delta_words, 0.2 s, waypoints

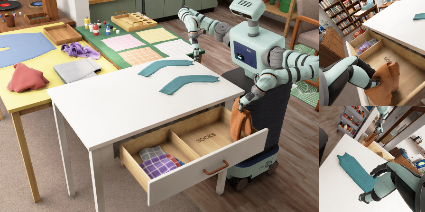R 234 894 1902, 0 100 0, 7 0 -100, 56, tips 13 5 105, 18 73 105, 3 74 105. L 425 936 1410, 0 95 32, 85 -17 50, 5, tips 12 -25 105, 19 -42 105, 4 -43 106. Base. Camera 1853, 1 55 84, 100 -2 0

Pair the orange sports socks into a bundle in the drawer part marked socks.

R right 0 tipaway 0 open 1t500500500i500501501m500500500 L left 9 down 12 near 4 tipaway 1 tipright 1 close 5t503473489i497516492m500510495 B500500500
